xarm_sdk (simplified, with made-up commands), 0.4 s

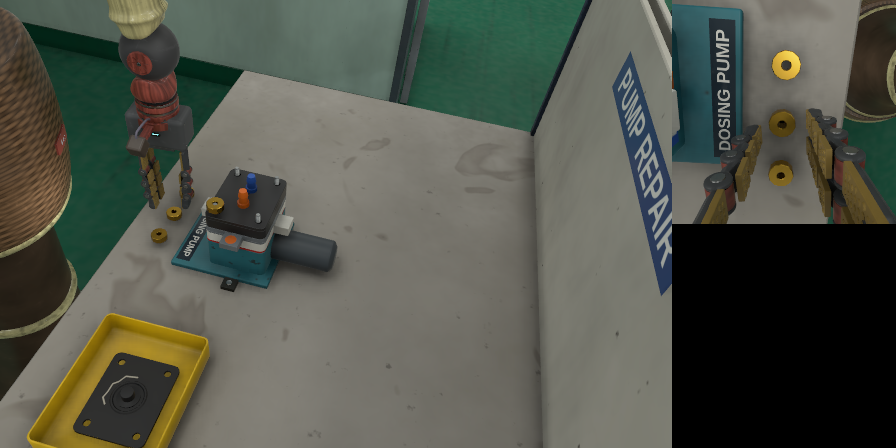R 394 -105 57, -1 0 -100, -96 26 1, 40. Camera 524 -852 737, 16 69 -71, 99 -13 10
arm.set_servo_cartesian([394.3, -104.8, 57.0, 179.6, -0.2, -105.3])
arm.set_gripper_position(260)

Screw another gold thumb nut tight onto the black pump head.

arm.set_servo_cartesian([394.2, -105.2, 53.7, 179.9, 0.0, -103.3])
